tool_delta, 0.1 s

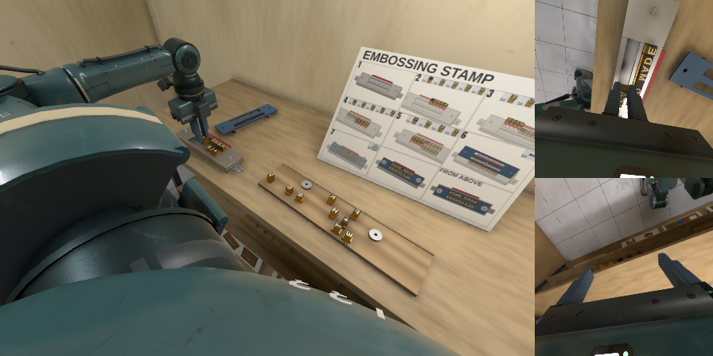R 438 184 -236, 0 100 0, -65 0 76, 110. L -185 376 516, 0 100 0, 64 0 77, 13. Base. Head 49 47. Camera 441, 0 73 68, 100 0 0

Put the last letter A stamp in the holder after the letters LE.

L500500502500500500487 B500500500
